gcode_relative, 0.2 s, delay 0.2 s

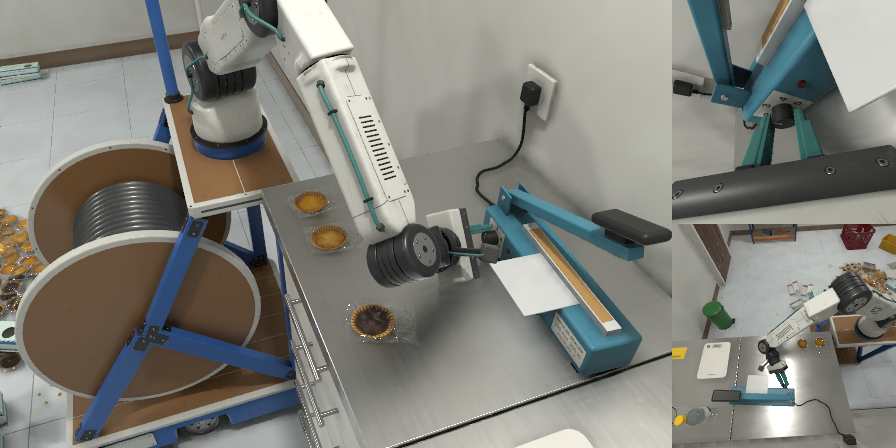R 563 -628 39, 85 34 -40, -6 -70 -71, 25. Camera 105 -1235 686, 24 73 -64, 95 -32 -2

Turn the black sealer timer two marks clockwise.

G91 G1 X0.2 Y0.4 Z-0.6 A0.1 B0.1 C0.0 S40.8
